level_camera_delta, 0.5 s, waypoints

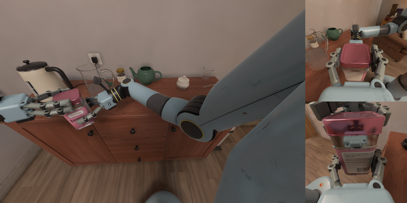R -292 302 267, -82 21 -53, -54 0 84, 72. L -284 218 272, 83 14 54, 54 0 -84, 80. Camera 1221, 0 66 76, 100 0 0

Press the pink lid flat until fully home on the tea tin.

R500500500500500500490 L499484499500500500490
